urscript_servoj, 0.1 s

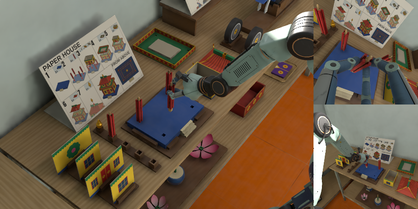R joints 36 27 115 25 -23 81, 464 -420 199, 51 -63 -59, -79 -62 -1, 17, tips 0 -23 146, 12 7 147, -10 7 146. Torso joints 251. Base. Camera 819 746 1394, -17 -67 -72, -97 24 0
servoj([0.6240, 0.4663, 2.0042, 0.4438, -0.4035, 1.4130])
rq_move(225)
set_thumb([0.000, -0.023, 0.146])
set_index([0.012, 0.007, 0.147])
set_middle([-0.010, 0.007, 0.146])
set_torso([0.251])
set_base([0.000, 0.000, 0.0000])

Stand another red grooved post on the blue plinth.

servoj([0.7424, 0.4344, 2.1065, 0.1634, -0.4479, 1.6174])
rq_move(252)
set_thumb([0.000, -0.018, 0.145])
set_index([0.013, 0.005, 0.146])
set_middle([-0.011, 0.004, 0.146])
